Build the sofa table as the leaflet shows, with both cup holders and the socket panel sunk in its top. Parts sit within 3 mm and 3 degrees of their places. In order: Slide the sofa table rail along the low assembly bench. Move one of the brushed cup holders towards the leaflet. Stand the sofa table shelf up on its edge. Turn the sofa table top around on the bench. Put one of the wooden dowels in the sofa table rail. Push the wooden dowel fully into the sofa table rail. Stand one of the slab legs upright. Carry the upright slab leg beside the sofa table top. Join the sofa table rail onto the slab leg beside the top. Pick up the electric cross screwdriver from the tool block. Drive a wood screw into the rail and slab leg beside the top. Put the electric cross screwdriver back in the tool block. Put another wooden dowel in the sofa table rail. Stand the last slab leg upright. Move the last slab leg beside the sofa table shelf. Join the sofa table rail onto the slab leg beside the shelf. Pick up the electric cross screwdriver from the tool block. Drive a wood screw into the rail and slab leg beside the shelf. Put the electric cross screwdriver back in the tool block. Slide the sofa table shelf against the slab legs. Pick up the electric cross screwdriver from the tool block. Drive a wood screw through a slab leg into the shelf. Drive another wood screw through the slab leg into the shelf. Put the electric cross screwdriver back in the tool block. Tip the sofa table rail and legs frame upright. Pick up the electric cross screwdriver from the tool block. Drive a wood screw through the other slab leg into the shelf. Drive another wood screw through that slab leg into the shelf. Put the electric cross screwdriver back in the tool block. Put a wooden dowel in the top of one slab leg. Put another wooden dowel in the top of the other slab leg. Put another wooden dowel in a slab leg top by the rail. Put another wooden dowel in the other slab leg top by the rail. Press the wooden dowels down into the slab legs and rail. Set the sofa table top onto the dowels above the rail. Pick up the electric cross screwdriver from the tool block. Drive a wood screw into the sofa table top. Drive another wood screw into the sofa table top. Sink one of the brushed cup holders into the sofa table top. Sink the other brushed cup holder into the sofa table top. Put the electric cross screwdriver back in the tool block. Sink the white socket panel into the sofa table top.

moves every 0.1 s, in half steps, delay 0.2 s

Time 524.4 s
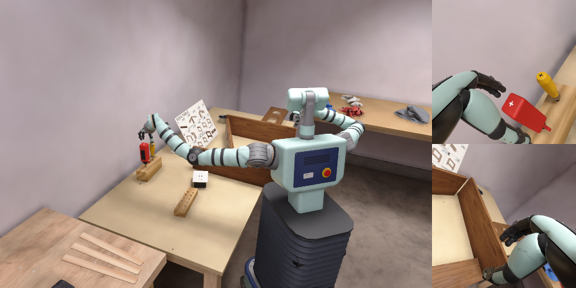C528 R628690693493597525472474592048t513509604i518570605m503570606e709676648 L407699631500599512576508435072t513503604i518419605m503418605e479687572

L513496500500502500500
L526494504500504500500
L544492508501506503500
L559492513501508503500
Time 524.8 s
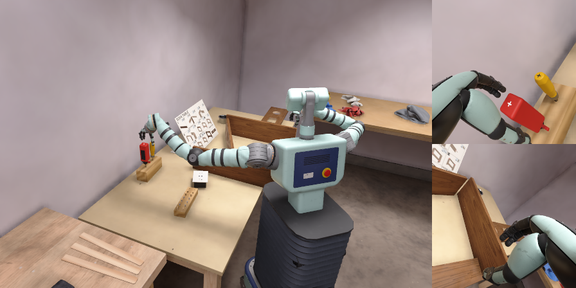C528 R628690692493597525472474592048t513509604i518570605m503570606e709676648 L409699631500599511575508434072t513503604i518419605m503418605e480688572

L575490516501510503500e515546499
L590490521503512503500
L598490523503514503500
L600490524502514501500
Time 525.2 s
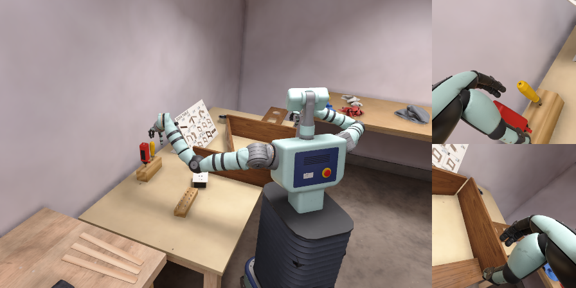C528 R628690692493597525472474592048t513509604i518570605m503570606e709676648 L423698634497599513570511430072t513503604i518419605m503418605e482697570

L600490524502514501500
L600488524504516501500
L601488524504516501500e515522511
L601488524501514503500e516518516
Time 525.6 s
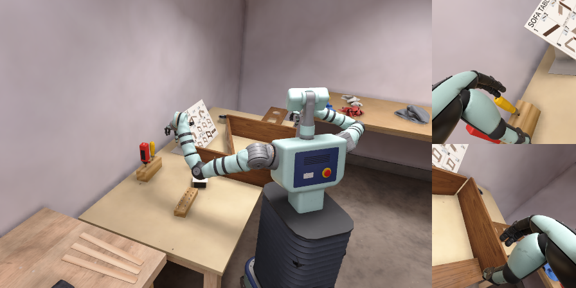C528 R628690692493597525472474592048t513509604i518570605m503570606e709676648 L444696640495599515563515423072t513503604i518419605m503418605e485706569

L601488524501514503500e512512516
L601488524502516501500e511510518
L600488524504516501500e510506520
L600488524503514503500e512502523
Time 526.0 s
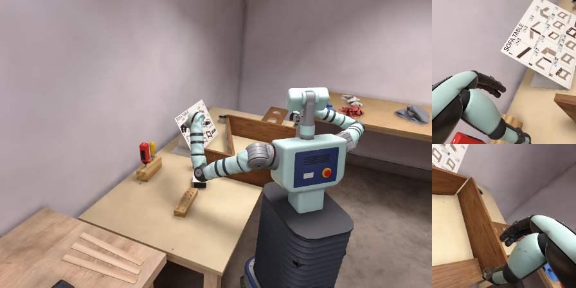C528 R628690692493597525472474592048t513509604i518570605m503570606e709676648 L466694646494598518554518417072t513503604i518419605m503418605e488710570

L600490524501514503500e512500529
L601488524502516501500e510498533
L601488524504516501500e511496537
L600488524503514503500e514494540
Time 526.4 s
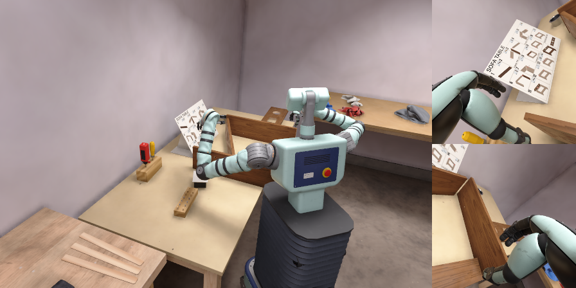C528 R629690692493597525472474592048t513509604i518570605m503570606e709676648 L488692651493598520544521413072t513503604i518419605m503418605e491711575

L598488523503514503500e517492543
L593488519503514503500e521492545
L580490518502512501500e520494542
L565492515502510501500e518494535
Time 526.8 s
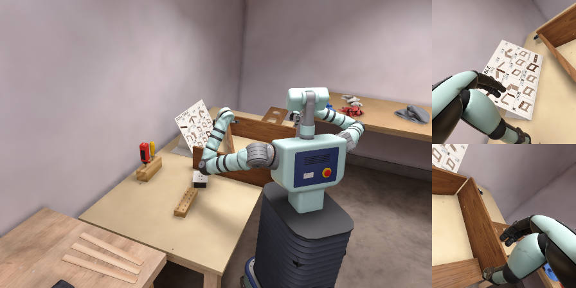C528 R629690693493597525472474592048t513509604i518570605m503570606e709676648 L510690657492597523534524409072t513503604i518419605m503418605e493709584

L546494508502508501500e515498526
L528494503
hold
L503496499
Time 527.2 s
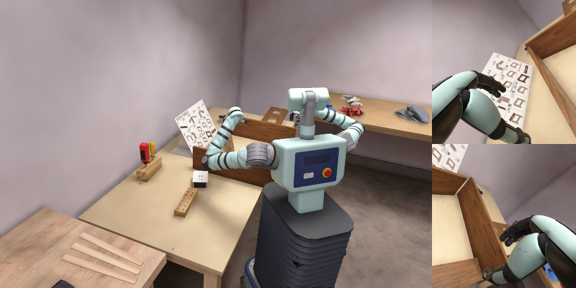C528 R629690693492597525472474592048t513509604i518570605m503570606e709676648 L522689660493597525528526407072t513503604i518419605m503418605e497707591

hold
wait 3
L499498497
L497498497
hold
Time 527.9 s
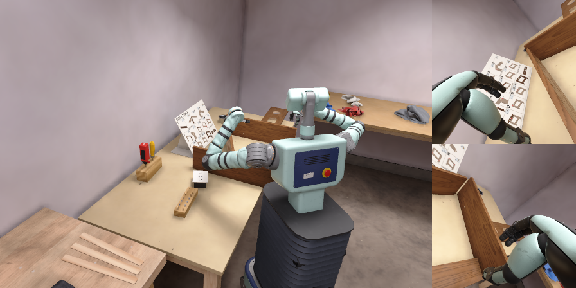C528 R629690693492597525472474592048t513509604i518570605m503570606e709676648 L523689661493597525528526407072t513503604i518419605m503418605e497707592

hold
hold
B501498502
B502493507
B505486515
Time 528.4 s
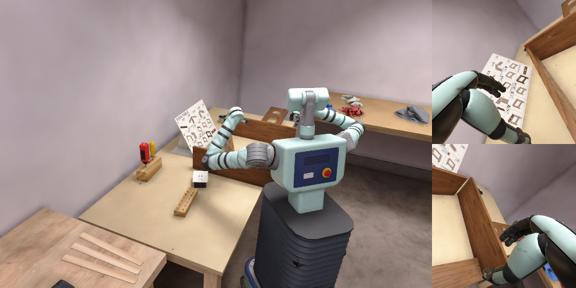C528 R629690693492597525472474592048t513509604i518570605m503570606e709676648 L523689661493597525528526407072t513503604i518419605m503418605e497707592

B508478524
B511470532
B514463538
B516457545
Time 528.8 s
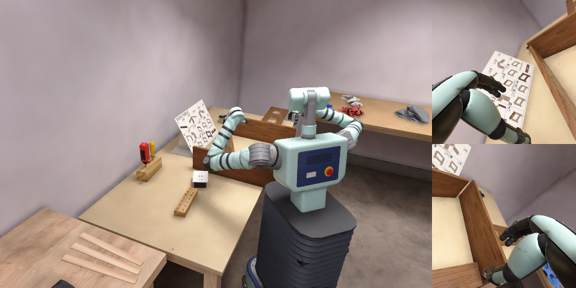C528 R626689696492596525468474591048t513509604i518570605m503570606e709676656 L522689660492597525532526409072t513503604i518419605m503418605e501707590

B518452551
B520448556
B522444560
B524440564
